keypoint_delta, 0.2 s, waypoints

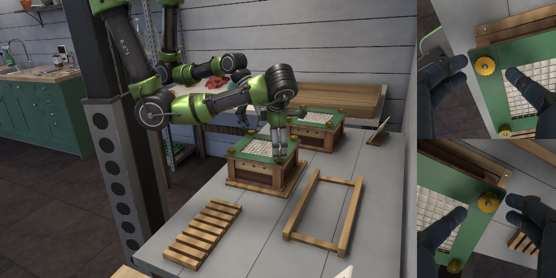R 165 424 827, 0 100 0, -2 0 -100, 45, tips 0 -32 146, 12 30 147, -12 31 147. L 116 424 1043, 1 100 0, 62 0 -78, 45, tips 0 32 146, 12 -30 146, -12 -31 146. Base. Camera 565, -4 40 91, 99 10 0

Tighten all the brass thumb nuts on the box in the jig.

R500500500500500496500500505t500500500i500500500m500500500 L501501500497499503503499496t500500500i500500500m500500500 B500500500
